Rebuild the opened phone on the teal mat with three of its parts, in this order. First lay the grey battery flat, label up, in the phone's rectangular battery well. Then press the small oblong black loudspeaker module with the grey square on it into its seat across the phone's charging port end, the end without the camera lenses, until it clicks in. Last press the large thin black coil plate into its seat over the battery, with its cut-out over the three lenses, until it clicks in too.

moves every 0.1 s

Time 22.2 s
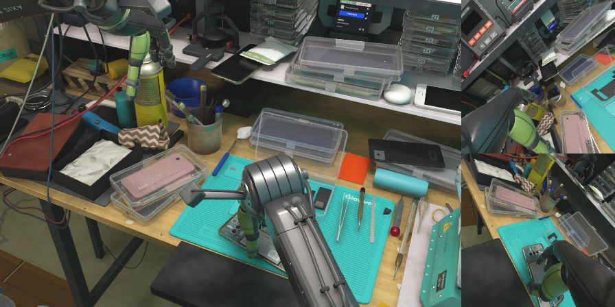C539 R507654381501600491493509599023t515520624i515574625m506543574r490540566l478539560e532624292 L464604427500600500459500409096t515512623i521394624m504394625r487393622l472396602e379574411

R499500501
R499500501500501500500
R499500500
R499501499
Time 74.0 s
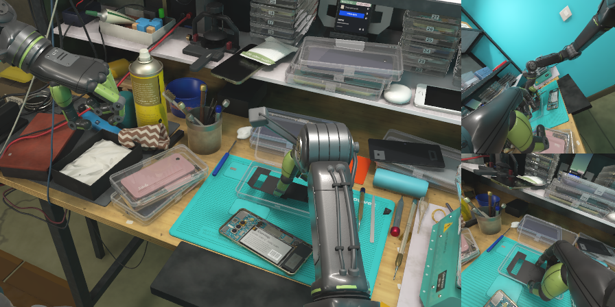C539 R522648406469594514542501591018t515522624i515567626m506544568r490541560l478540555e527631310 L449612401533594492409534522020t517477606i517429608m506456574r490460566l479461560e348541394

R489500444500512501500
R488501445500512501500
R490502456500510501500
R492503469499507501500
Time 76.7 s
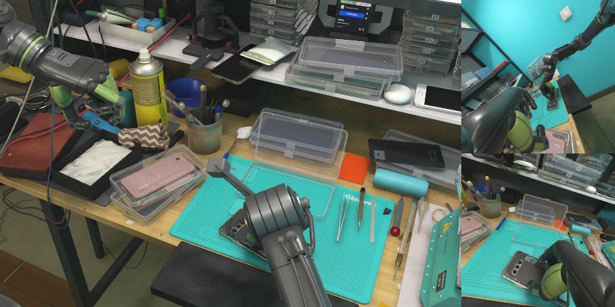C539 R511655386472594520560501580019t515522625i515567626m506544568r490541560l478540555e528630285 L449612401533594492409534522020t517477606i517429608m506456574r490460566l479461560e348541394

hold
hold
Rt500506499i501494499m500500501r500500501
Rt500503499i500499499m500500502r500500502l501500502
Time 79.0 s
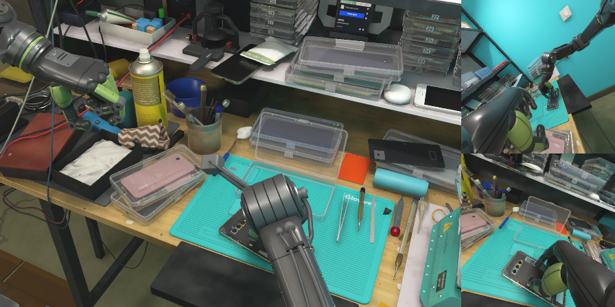C539 R511653386478596514553500585009t515530625i515564626m506543574r490540566l478539560e529630288 L449612401533594492409534522020t517477606i517429608m506456574r490460566l479461560e348541394

R497499501495489490500t500503499i500495499
R497498501495489490500t501513496i502486495m500500498r500501498l501500498
R497498501495489490500t500502499i500496499m500501500r500500499l501500500
R498499500495490490500t501511497i502489497m500500498r500500498l500500499
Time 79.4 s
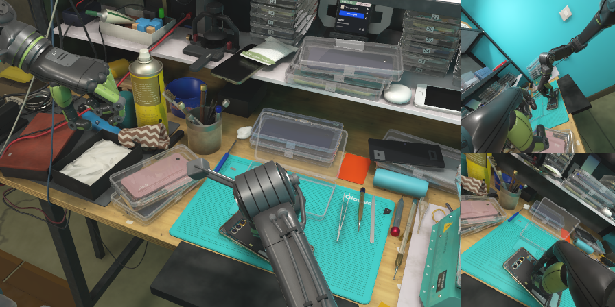C539 R511653386491599505539499592000t516538623i517554624m506544573r490540565l479539559e529629292 L449612401533594492409534522020t517477606i517429608m506456574r490460566l479461560e348541394

R498500500496490490500t502518492i503483492m500500497r500500497l500500498
R498501500497493493500t499498502i499504502m500500501r500500501l500500501
R497502500498496496500t499496502i498504502m500500502r500500501l500500501
R498501500t499496502i497506502m500500503r500500502l500500502
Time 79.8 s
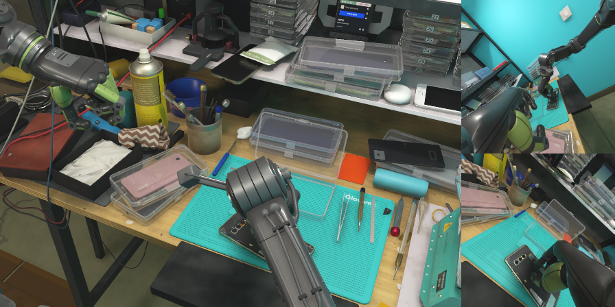C539 R511654386500600500530500595000t515538624i516555625m506544574r490540565l478539559e530629295 L449612401533594492409534522020t517477606i517429608m506456574r490460566l479461560e348541394

Ri499503501m500500501r500500501
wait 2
R499500500
R499503500
R499506499
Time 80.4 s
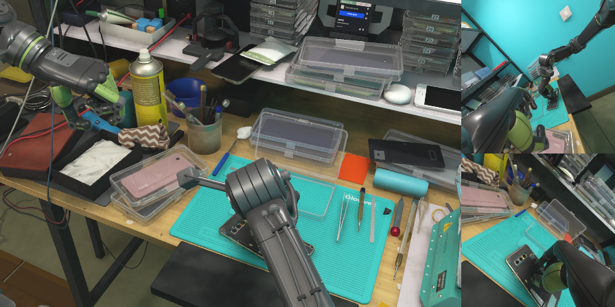C539 R511655386500600500530500595000t515537624i516557626m506544574r490540566l478539560e529629295 L449612401533594492409534522020t517477606i517429608m506456574r490460566l479461560e348541394

R499506499
R499507499
R499509499
R499509499
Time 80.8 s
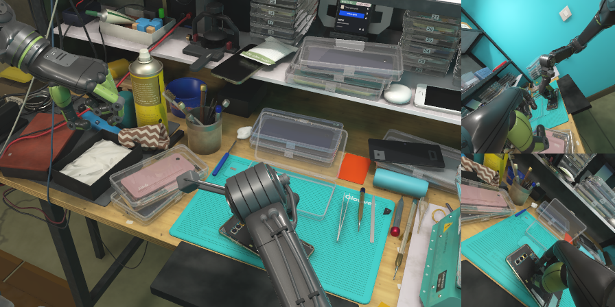C539 R511656386500600501530499595000t515536624i516557625m506544574r490540566l478539560e529630294 L449612401533594492409534523020t517477606i517429608m506456574r490460566l479461560e348541394

R499510499
hold
R499511499
hold
Rt501501501
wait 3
R500499501t501487500i499512499
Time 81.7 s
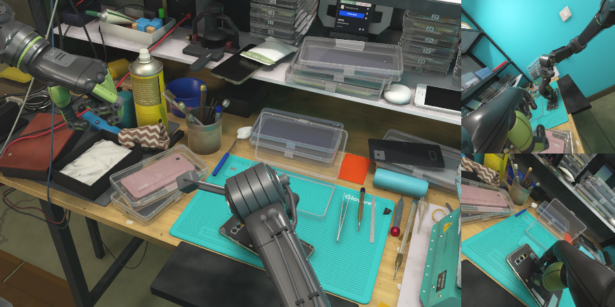C539 R511656386500600501530499595000t515538625i516557626m506544574r490540566l478539560e529630294 L449612401533594492409534523020t517477606i517429608m506456574r490460566l479461560e348541394

R500495500t502476499i500525498
R504477499t501471499i500525499
R509459496t499486499i499511500
R521457491500498499500t499497500
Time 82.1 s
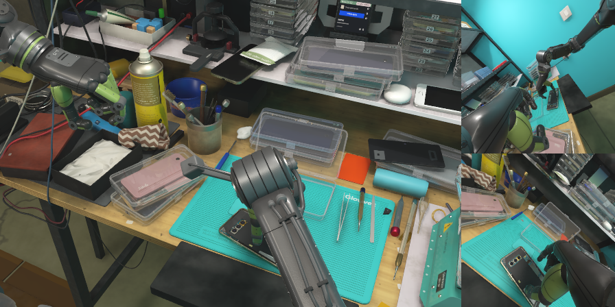C539 R513647386500600500530500595037t516511624i515582625m506544574r490540566l478539560e531626296 L449612402533594492409534522020t517477606i517429608m506456574r490460566l479461560e348541394

R534466486i500497501
R542472483500498500500t499502500
R544475483500497500500
R543477483499497500500t500501500
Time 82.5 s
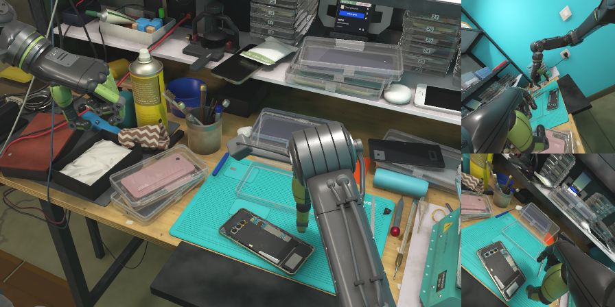C539 R530635380500600500526500596033t515514624i515579626m506544574r490540566l478539560e533617288 L449612401533594492409534523020t517477606i517429608m506456574r490460566l479461560e348541394

R542477484499498500500
R534481487500498500500
R524486490
R512492494
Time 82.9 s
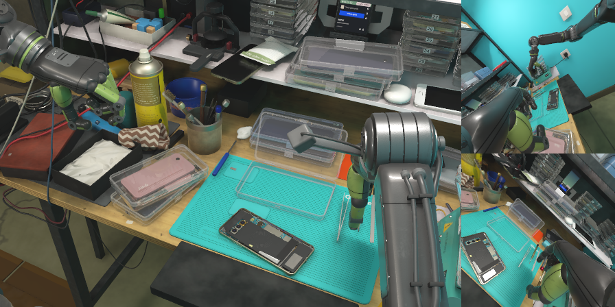C539 R545627374499600499524501597033t515514624i515579626m506544574r490540566l478539560e534612284 L449612401533594492409534522020t517477606i517429608m506456574r490460566l479461560e348541394

hold
hold
hold
hold
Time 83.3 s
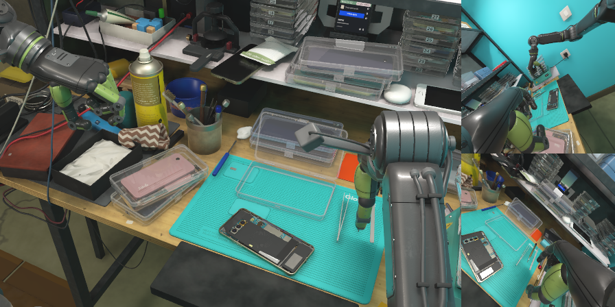C539 R546626374499600499524501597033t515514624i515579626m506544574r490540566l478539560e534612284 L449612401533594492409534522020t517477606i517429608m506456574r490460566l479461560e348541394

hold
hold
hold
hold
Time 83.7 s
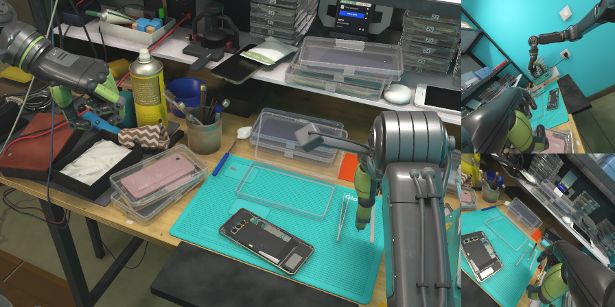C539 R546626374499600499524501597033t515514624i515579626m506544574r490540566l478539560e534612284 L449612401533594492409534522020t517477606i517429608m506456574r490460566l479461560e348541394

hold
hold
hold
hold
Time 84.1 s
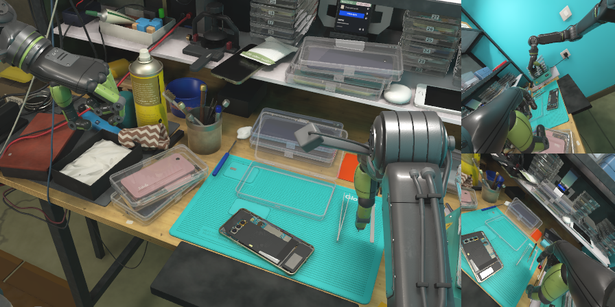C539 R546626374499600499524501597033t515514624i515579626m506544574r490540566l478539560e534612284 L449612401533594492409534522020t517477606i517429608m506456574r490460566l479461560e348541394

done
